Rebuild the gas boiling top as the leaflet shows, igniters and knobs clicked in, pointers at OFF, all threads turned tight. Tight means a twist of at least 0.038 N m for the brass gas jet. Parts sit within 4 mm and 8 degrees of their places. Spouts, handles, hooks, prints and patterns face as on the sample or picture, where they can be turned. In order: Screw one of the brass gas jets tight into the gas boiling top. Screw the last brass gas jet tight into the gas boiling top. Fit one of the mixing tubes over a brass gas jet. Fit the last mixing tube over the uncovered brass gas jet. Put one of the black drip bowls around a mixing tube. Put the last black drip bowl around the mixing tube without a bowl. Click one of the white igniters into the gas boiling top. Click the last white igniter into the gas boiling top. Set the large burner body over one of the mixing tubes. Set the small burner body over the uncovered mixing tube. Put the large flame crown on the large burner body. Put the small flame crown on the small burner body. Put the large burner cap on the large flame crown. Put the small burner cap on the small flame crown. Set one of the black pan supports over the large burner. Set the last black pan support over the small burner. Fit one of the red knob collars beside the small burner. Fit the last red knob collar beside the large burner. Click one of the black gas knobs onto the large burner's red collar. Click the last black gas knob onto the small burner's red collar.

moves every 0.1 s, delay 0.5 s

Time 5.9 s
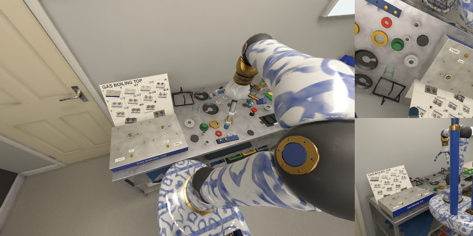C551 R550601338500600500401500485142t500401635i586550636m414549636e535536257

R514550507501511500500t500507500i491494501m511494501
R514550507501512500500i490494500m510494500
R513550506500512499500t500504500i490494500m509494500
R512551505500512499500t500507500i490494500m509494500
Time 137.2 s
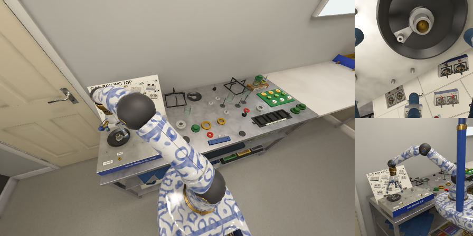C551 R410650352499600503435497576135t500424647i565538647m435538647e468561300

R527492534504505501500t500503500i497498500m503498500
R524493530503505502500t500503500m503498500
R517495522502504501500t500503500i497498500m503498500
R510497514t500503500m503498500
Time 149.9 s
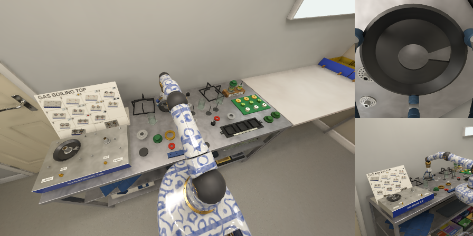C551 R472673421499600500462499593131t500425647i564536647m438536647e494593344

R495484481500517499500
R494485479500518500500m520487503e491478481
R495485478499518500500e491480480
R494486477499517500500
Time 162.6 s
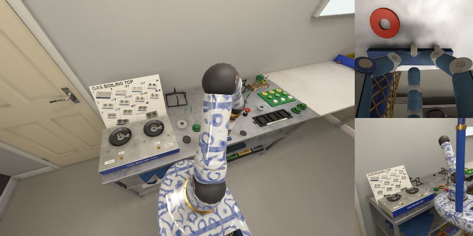C551 R568671354500600501596500473018t500483647i515509646m485509646e523551318

R500503499500499500500
hold
hold
hold
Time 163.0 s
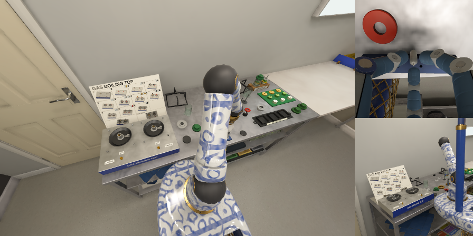C551 R568678354500600500596500473018t500483647i515509646m485509646e525554322

Rt500505500i497498500m503498500
hold
Rt500505500i496498500m504498500
Rt500505500i496498500m504498500
Rt500505500i496498500m504498500
Rt500501500i499499500m501499500
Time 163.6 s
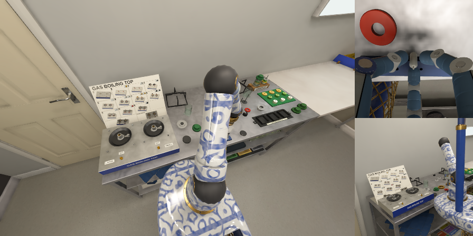C551 R568679354500600500597500474018t500483647i515509646m485509646e526554323

Rt500505497i493496496m507496496
Rt500509494i487492492m513492492
Rt500513492i484491489m516490489
Rt500512493i485491490m515491490
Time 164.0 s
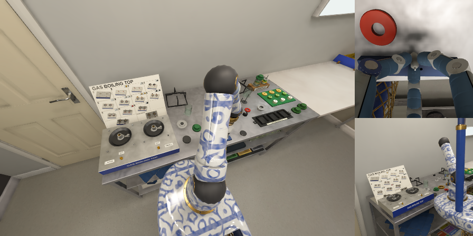C551 R568679354500600500597500474010t500488647i512507646m488507646e526554323

R500496500
R499488500t500511494
R493478500500499500500
R483469499500497500500
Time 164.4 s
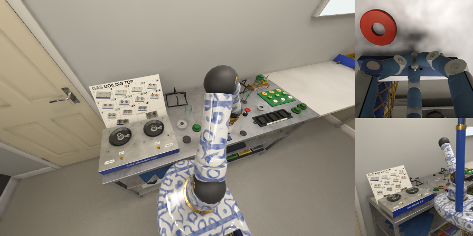C551 R568679354500600500597500474006t500490646i510506646m490506646e526554322

R471468498500494500500
R461472498500492500500
R454478498499492500500
R451482498499491500500
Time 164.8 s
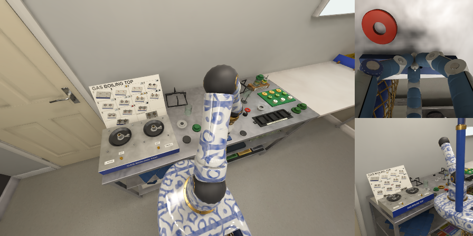C551 R568677354500600500597500474005t500491646i509506646m490506646e525553321

R450486498500490501500
R449488497500490501500
R449490497499490500500
R449491498499490500500
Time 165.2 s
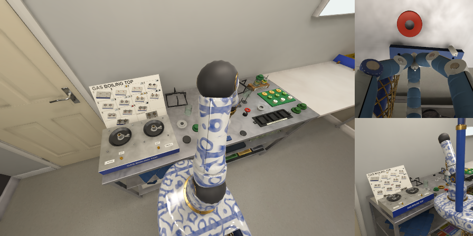C551 R559665353500600501598500481005t500491646i509506646m490506646e517545309

R448492498500490501500
R448493498500490501500
R449494497500490501500
R449495498500490501500
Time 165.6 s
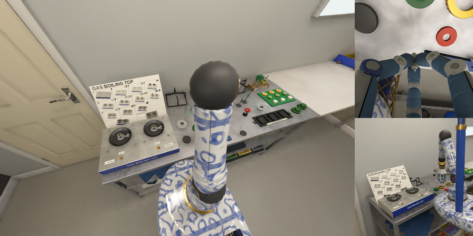C551 R534657352500600501600500497005t500491646i509506646m490506646e511539296

R448495497500490501500
R448495497499490501500e483503498
R449495498499491501500
R448494498500490501500
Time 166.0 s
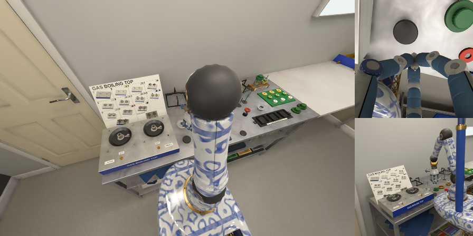C551 R511653351500600501599500512005t500491646i509506646m490506646e508537289

R448495497500490501500
R448495498500490501500
R448496498500490501500
R449497497500490501500
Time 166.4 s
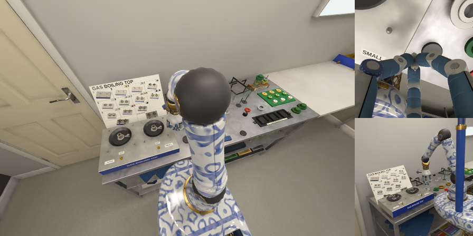C551 R488651349500600500596500527005t500491646i509506646m490506646e503538287

R449498497500490501500
R448498498500490500500
R448500498500490500500
R448503498500490501500
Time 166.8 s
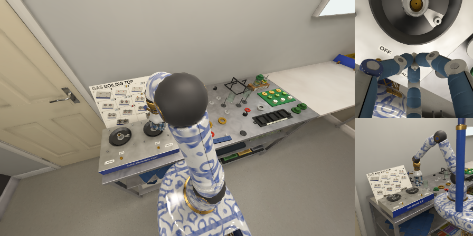C551 R467649348500600500592500540005t500491646i509506646m490506646e494541288

R451506498500491501500
R456511498501492501500
R467515498501493501500
R482515499
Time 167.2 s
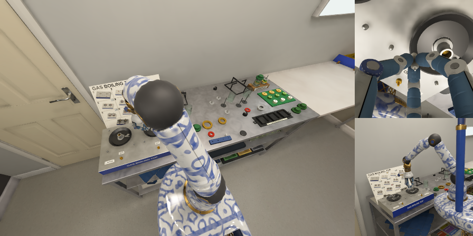C551 R444647347500600500584500554005t500491646i509506646m490506646e483546290

R494511501500499501500
hold
R501501500500500501500
hold
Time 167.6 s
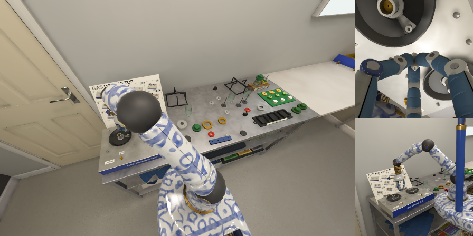C551 R420650346500600500575500567005t500491646i509506646m490506646e471555293

hold
R499504501502500498500i485493491m516491490
R499508501503500496500
R499509500502500497500
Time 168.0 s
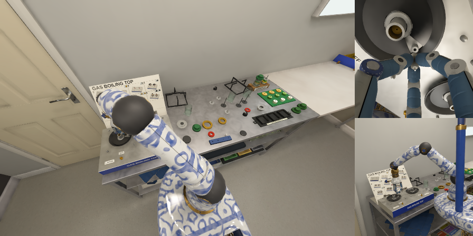C551 R415655346500600500572500569005t500491646i509506646m490506646e468558294

R500508500
hold
hold
R500500500
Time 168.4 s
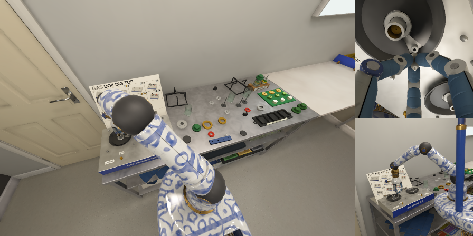C551 R414656346500600501572499569005t500491646i509506646m490506646e467559294

hold
R500501500
R500503500
R501506500
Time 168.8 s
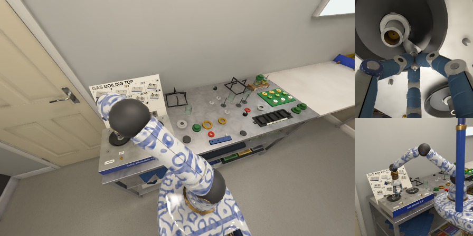C551 R414659346503600503572496569005t500491646i509506646m490506646e465560294

R501509500
R500510500
R500510500
Ri486491491m514491491
hold
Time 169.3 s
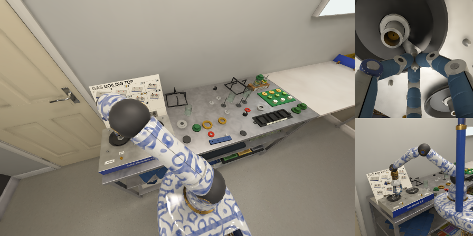C551 R414660346503600503572496569005t500491646i509506646m490506646e465561294

hold
R501506500
R501502500
R501500500
R501498500
hold
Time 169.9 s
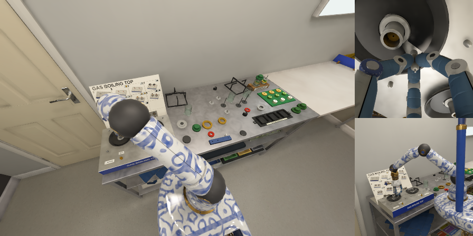C551 R414660346503600503572496569005t500491645i509506645m490506645e464561295

hold
Rt500509496i489494494m511494494
R500500500t500503498i496498498m504498498
Rt500499500i501500500m499500500
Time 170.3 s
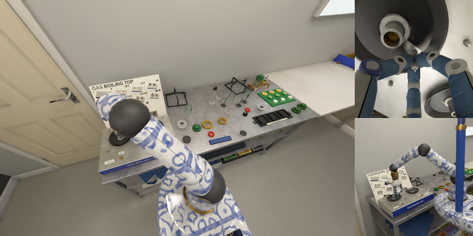C551 R414660346503600503572496569005t500490646i510506645m490506645e465561294

Rt500499500i501501500m499500500
Rt500498500i501501500m499501500
R500499500t500498500i502501500m498501500
R500492500t500497500i502501500m498501500
R503483500
R515476500t500497500m499501500
R529474501i501501500m499501500
R542482503t500498500m499501500
R550492503i501501501m499501501
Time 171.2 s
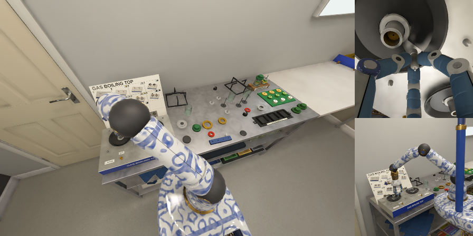C551 R414660346503600503572496569011t500487646i512507646m488507646e465561294

R553498504499500500500
R554501503
R555503503i501500500
R554505503
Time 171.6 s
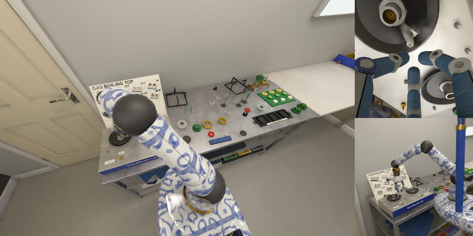C551 R421650346503600503572496569015t500484646i513508646m487508646e471554292

R554506503
R553506503499499500500
R553506503
R554507504
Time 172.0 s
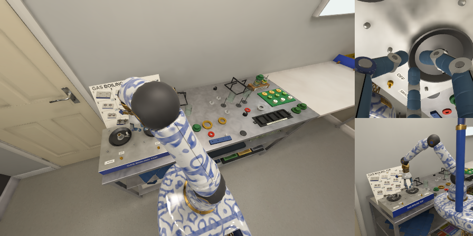C551 R444649348502600502572497569018t500483646i515509647m485509647e485545290

R553508503
R553508503
R553507503
R554507503500500500500
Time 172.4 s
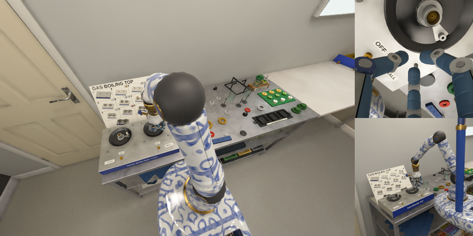C551 R465651349502600502572497569019t500483646i515509647m485509647e496540289

R554507503e508501508
R553508504
R553508504
R554508503499500500500
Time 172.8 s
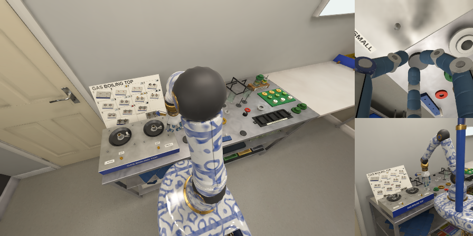C551 R492655351501600502571498570019t500483646i515509647m485509647e504539290

R553508503
R553508503
R553508503
R553509503
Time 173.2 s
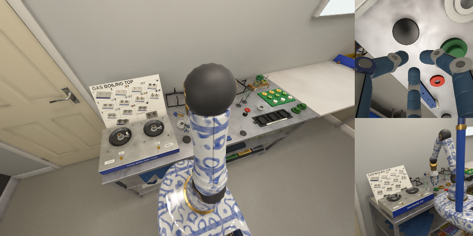C551 R516658352500600502571498570019t500483646i515509647m485509647e509539293

R553509503
R553509503500499500500
R550510503
R544511503
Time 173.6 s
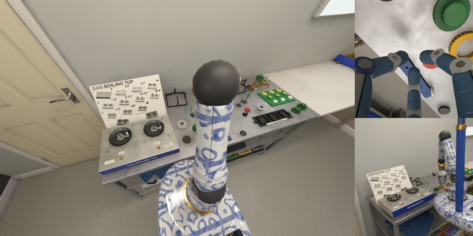C551 R540662353500600501572500570019t500483646i515509647m485509647e515541301

R531510502
R517508501
R507504500
R502501500
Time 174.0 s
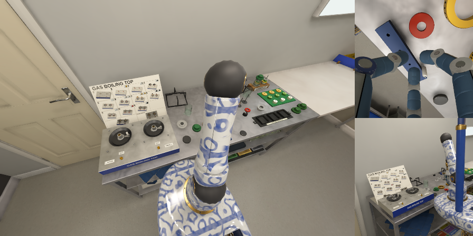C551 R560665355500600501571500570019t500483646i515509647m485509647e524546312

hold
R500500500
R500501500
R500504500
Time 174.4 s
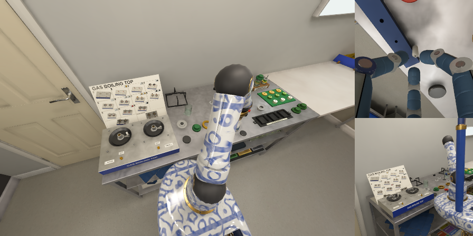C551 R578670356499600500571500571019t500483646i515509647m485509647e533552318

R501509501500501500500
R501514501
R500516500
R499513500
R500510500
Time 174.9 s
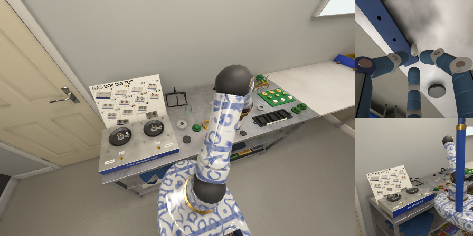C551 R578671356500600501571500571019t500483646i515509647m485509647e533552318

R500505500
hold
hold
hold
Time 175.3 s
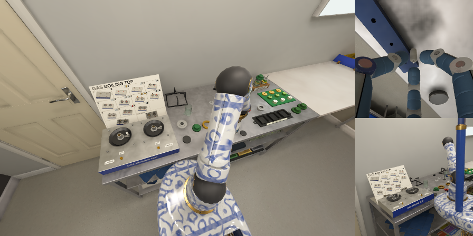C551 R578676356500600501571500570019t500483646i515509647m485509647e535555321

R500500500t500502500i498499500m503498500
Rt500504500i496498500m505497500
Ri496498500
Rt500504501i496497500m505497500
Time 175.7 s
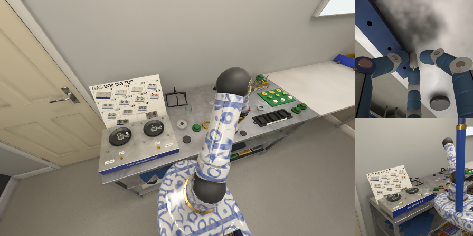C551 R578679356500600501571500570019t500483646i515509647m485509647e536556323

Rt500504501i495497500m505497500
Rt500503500i498499500m503498500
Rt500504497i493497496m507496495
Rt500509494i487493492m513492491
R500499500t500513493i483490489m517490488
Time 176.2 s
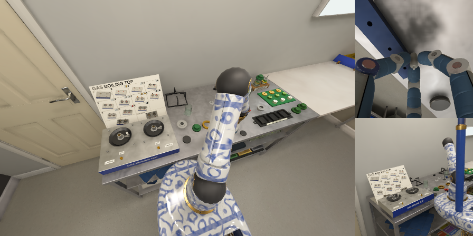C551 R578679356500600501571500570010t500487646i512507647m490506647e536556322

R499492500t500512493m516491489
R496484500
R484477501500499500500
R469474502
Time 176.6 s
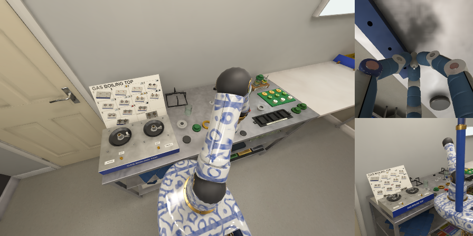C551 R578679356500600501571500570007t500488647i511506647m491505648e536556322

R458476503499498500500
R453480503499498500500
R450484503500498500500
R449487503500498500500
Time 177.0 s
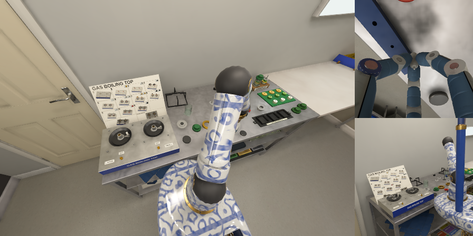C551 R578676356500600501571499570005t500489646i510506646m492505646e534554320

R449488503499498501500
R449489504499498501500
R449490504500498501500
R448491503500498501500
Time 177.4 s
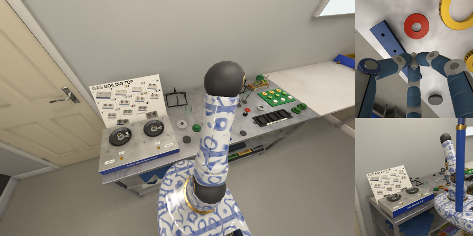C551 R558664357500600501569499572005t500489646i510506646m492505646e523546312

R448492503500498500500
R448492504500498500500
R448493504500498501500
R448494503500498501500
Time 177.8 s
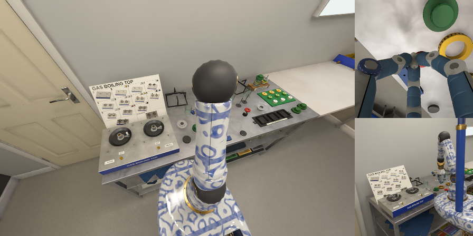C551 R535659359500600500567500574005t500489646i510506646m492505646e514542303

R448494503500498501500e481503497
R448494503500498501500
R447495504500497501500
R449497504
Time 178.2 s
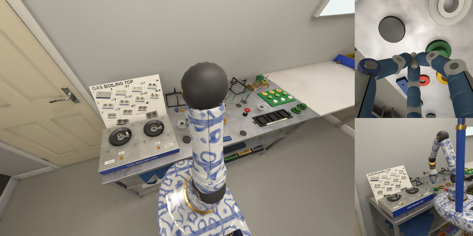C551 R512656360501600500565499576005t500489646i510506646m492505646e508541298

R452500503500498501500
R456502502
R470506502500499500500
R484509501500499500500
